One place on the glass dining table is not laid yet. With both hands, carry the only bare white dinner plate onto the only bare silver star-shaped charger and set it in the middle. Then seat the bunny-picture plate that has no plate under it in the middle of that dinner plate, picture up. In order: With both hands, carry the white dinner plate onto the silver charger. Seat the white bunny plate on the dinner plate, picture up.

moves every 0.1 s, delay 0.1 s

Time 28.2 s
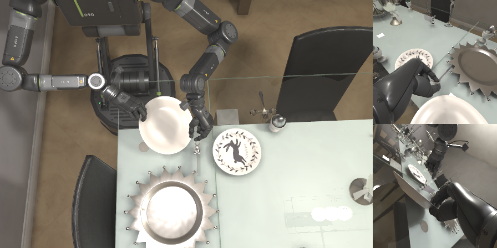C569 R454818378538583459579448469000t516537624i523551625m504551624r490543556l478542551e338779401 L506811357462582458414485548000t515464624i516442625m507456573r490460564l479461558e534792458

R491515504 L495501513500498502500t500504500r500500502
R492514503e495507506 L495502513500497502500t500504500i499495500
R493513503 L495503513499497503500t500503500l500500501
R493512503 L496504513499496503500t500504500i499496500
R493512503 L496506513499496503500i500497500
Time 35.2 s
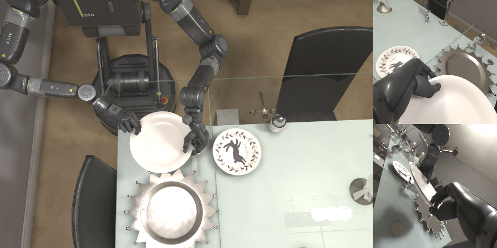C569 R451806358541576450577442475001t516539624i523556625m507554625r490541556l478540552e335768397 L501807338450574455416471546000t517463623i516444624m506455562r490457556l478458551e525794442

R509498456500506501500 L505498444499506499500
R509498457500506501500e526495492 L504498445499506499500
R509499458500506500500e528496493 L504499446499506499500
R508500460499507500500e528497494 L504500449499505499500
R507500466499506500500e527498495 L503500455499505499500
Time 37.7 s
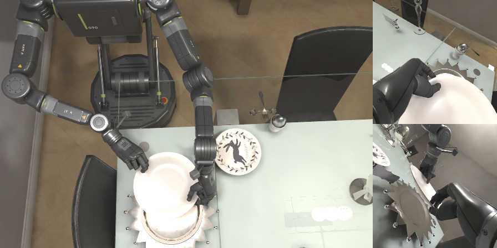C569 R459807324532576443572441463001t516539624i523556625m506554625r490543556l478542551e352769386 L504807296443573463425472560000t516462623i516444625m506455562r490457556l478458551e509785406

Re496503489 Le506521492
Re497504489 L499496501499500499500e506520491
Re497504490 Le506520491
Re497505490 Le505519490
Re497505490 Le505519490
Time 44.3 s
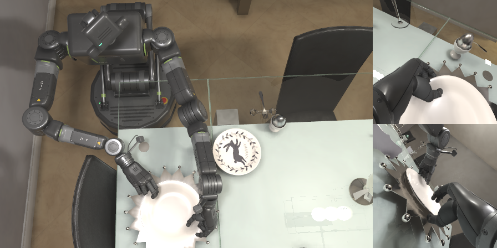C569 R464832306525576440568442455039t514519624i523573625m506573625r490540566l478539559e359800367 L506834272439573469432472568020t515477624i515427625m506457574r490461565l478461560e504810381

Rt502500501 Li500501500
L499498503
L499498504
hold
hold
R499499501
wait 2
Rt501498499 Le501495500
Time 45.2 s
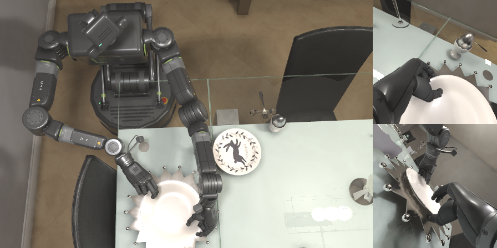C569 R464832306525576440568442455037t515521625i523573625m506573625r490540566l478539559e359800367 L506834273439573469432472568020t515477624i515428625m506457574r490460566l478461560e505811381

Le505493501
Le507491502
Rt501498500 Le506491501
Le505490501
L499497502e504490501
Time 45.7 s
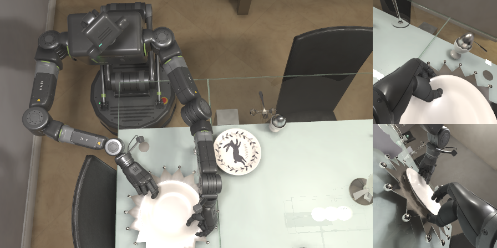C569 R464832306525576440568442455038t515520624i523573625m506573625r490540566l478539559e359800367 L506834273439573469432472568020t515477624i515428625m506457574r490460566l478461560e508808382

Le504489501
hold
Le502489500
Le502488500
hold
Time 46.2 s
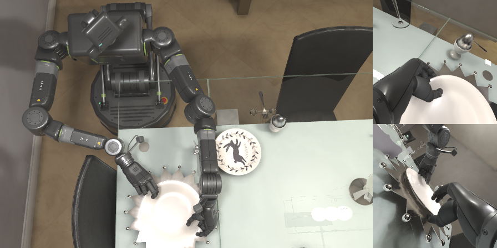C569 R464832306525576440568442455038t516520624i523573625m506573625r490540566l478539559e359800367 L506833273439573469432472568020t515477624i515428625m506457574r490460566l478461560e511804383

Rt500499501 Le499493499
hold
hold
Rt499499500
hold
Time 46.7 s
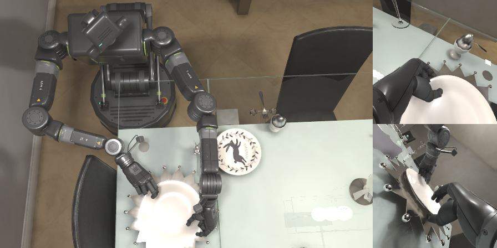C569 R464832306525576440568442455038t515520625i523573625m506573625r490540566l478539559e359800367 L507833273439573469432472568020t515477624i515428625m506457574r490460566l478461560e513801384

hold
R500490502e502492500 L499488503
R501479503t500501500i500499500m500499500e502484500 L500476505
R504466509499499499500t500501500e503476501 L505462509500500499500t500496499i501504499m500499499l501500499
R509462517500498499500t500502500 L511459514501501498500t499500500i500501500m500499500l501500500
R517465528500495498500t500505499i500498500m500499500 L522461523503502497500t500497500i500502500
R524473538501492497500t500501500i500499500 L529470531506503496500t500501501i500500501m500500501
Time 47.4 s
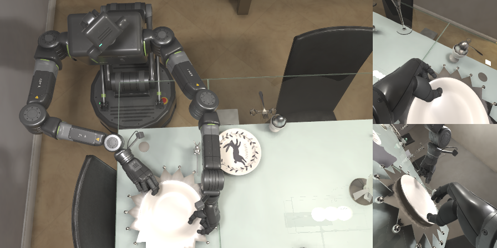C569 R466821309527576440568441456036t515521625i523572625m506572625r490540566l478539559e359792368 L509822275440574470432473568018t515476624i516430625m506456573r490460566l479461559e515795385

R528484544501491496500 L536480536508504495500t500497500i500503500
R530489547501490496500t500499500e512500500 L537487538508505495500t500502500i499500500
R530495548501490496500e515504499 L537492539507505495500
R531496549501491496500m500499501e518506500 L537495540507504495500t500502500i500499500
R531498549501492496500e521509500 L537497539506504495500
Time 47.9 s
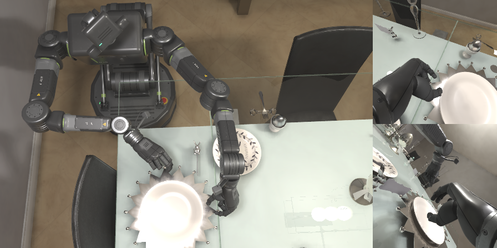C569 R480813330539575446570438465034t515522624i523571625m506572625r490540566l478539559e364789368 L526813292444581482434470569018t515476624i515430625m506456574r490460566l479461560e526790393

R530498548500492496500t500501500i500499500m500499500e523508501 L537497538506504495500
R530500548500491496500e524510501 L537499539506504495500
R531500548501491496500t500499500i500501500m500499500e526511503 L537499538507504496500t500499500
R531501548501491496500t500501500i501500500e527513504 L537499538507504495500i500501500
R531502549501490496500t500499500e528514505 L538500538507504495500i499500500
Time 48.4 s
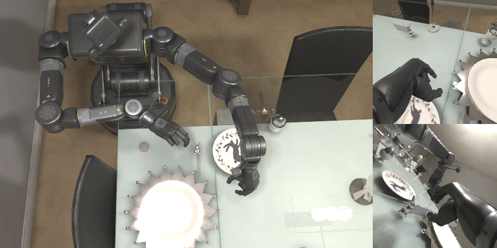C569 R495813354551572454571434474032t515523624i523571625m506570625r490540566l478539559e375793369 L545813311450587495436468570019t515477624i515430625m506456574r490460566l479461560e536790404

R530507547501490496500t500505499i500498499m500498499e528518506 L537506538508504494500i500501500
R529511545501490495500t500502500i500498500m500499500e528522507 L536512537508505494500
R525521539501492496500t500503500i499499500m500498500 L530523532506504495500t500495499i500505499m500500499l500500499
R519530530500495497500t501507499i499496500m500496499r500500498l500500498 L524532525504502497500t500499500i500501500m500500501l500501500
R511531518500497499500t500499500i500500501m500501500r500500501l501500500 L514534515502501499500m500500501e509514514
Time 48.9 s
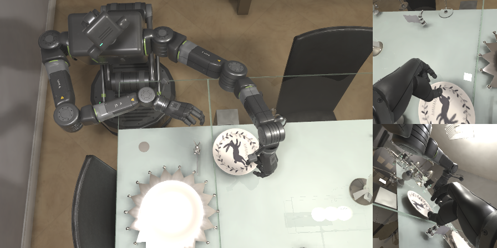C569 R510818376562569464569430484028t515526624i524569625m506569625r490540566l478539559e388802372 L563818329458590508438465570016t515475624i515432625m506456574r490460566l479461560e543791413

R504525509i500501500m500502500r500500501 L505527507e505510510
R499513503l500500501 L500515503
hold
R499499500
hold
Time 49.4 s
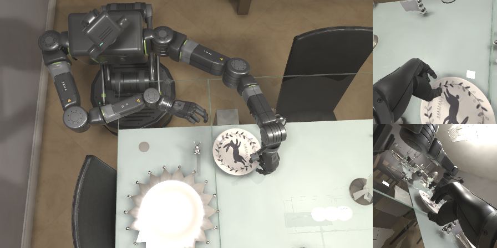C569 R514829381564569465569429486029t515525624i523569625m506569625r490540566l479539559e391812374 L567830333459591510439464570016t515475624i515431625m506457575r490460566l479461560e546795418

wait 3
R499498501 L498498500
hold
hold
R499498501
hold
hold
L499505501
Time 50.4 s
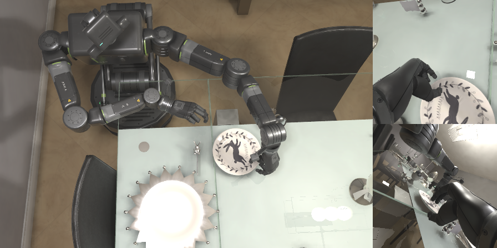C569 R514829381564569466569429486029t515525624i523569625m506569625r490540566l478539559e391812374 L567830333459591510439464570016t515475624i515431625m506457575r490460566l479461560e546795418

L500511500
L500516501
L500514501t500499500i500502500
L498511502t500496499i500504499m500500499l500499499
L497505502t500498500i500502500l500499500
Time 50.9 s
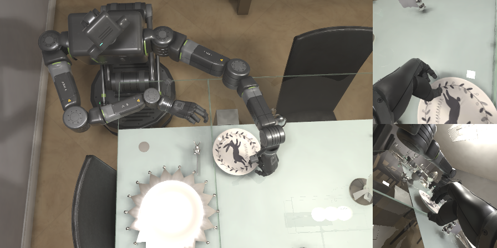C569 R514829381564569466569429486029t515525624i523569625m506569625r490540566l478539559e391812374 L567835333459591511439464570016t515475624i515432625m506457575r490460566l479461560e546798418

L497502503
L497500503t500496499i500504499m500500499r500500499l500500499
L497499503t500497500i500504500m500500501r500500501l500501500
L497499503t500497500m500500501r500500501
L497499503t500498501i500502501l500500501
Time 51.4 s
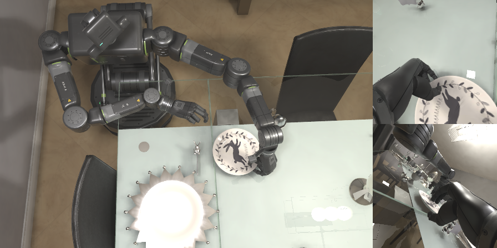C569 R514829381564569466569429486029t515525624i523569625m506569625r490540566l478539559e391812374 L566837333459591510439464570008t515470624i516436625m506457573r490460565l479461559e547799420

L497500503t500497500i500504500
Lt500499500i500502500
Lt500496499i500505499m500500499r500500499l501500499
Lt500494498i501507498m500500497r500500497l501500497
Li501506498
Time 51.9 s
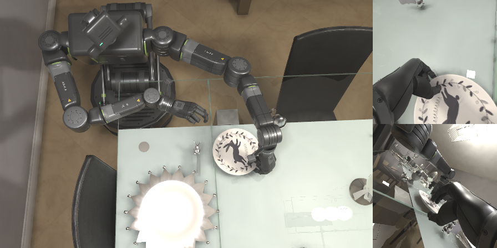C569 R514829381564569466569429486029t515525624i523569625m506569625r490540566l478539559e391812374 L566838334459591510438464570004t515467624i516440625m506457574r490460566l479461560e547799421

Lt500494498i501505498m500500497r500500497l500500497
L496498505t500493498i501506498m500500497r500500497
L493498513t500492498m500500497r500500497l500499498
L490498520t500492498i501508498m500500497r500500497l501499498
L488498523t500491498i501509497m500500497l501499498
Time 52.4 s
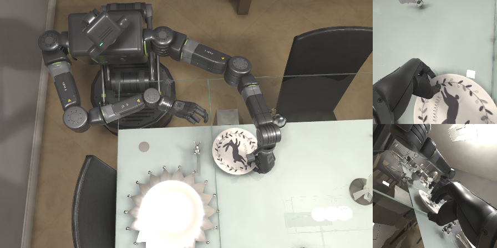C569 R514829381564569466569429486029t515525624i523569625m506569625r490540566l478539559e391812374 L565838336459591510439464570000t516464623i516443624m507456569r490460561l479461556e548799423

L487498523t500490497i502511496m500500497r500499498l500499498
L487498523t500489497i502512496m500500497r500499498l500499498
L488498523m500500497r500499498
L488498523
L488498524m500499498r499499498l500499499
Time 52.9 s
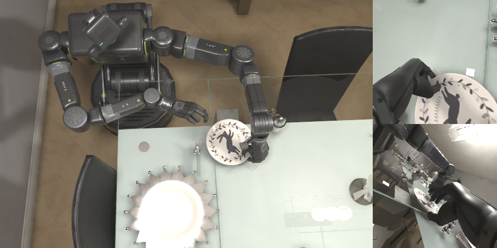C569 R514829381564569466569429486029t515525624i523569625m506569625r490540566l478539559e391812374 L559838346459591510438464570000t516464624i516443625m507456565r491459558l479459552e553800436

L488498523
L488498522
L489499520
L492499515
hold
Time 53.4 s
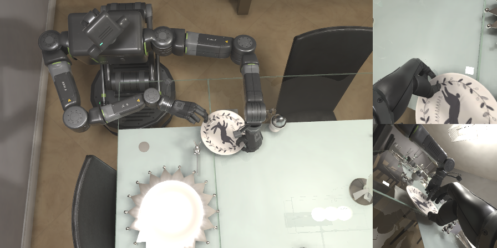C569 R514829381564569466569429486029t515525624i523569625m506569625r490540566l478539559e391812374 L554838357459591510438464570000t516464624i516443625m507455563r490458556l478458551e555799448

hold
hold
hold
hold
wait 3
L500498500t499488496i502513495r500499499
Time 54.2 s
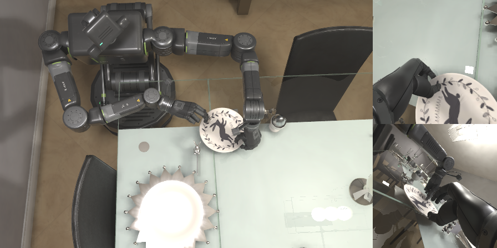C569 R514829381564569466569429486029t515525624i523569625m506569625r490540566l478539559e391812374 L553838359459590511439464570000t516464624i516443625m507455563r490458556l478458551e555799449

L501498499t500491497i502510496
L501497499499499499500t500497499i501503499r500499500
L501497499t500501500i500499500r500501500
L500496499500499500500t500501500i500499500
L500496498500499500500
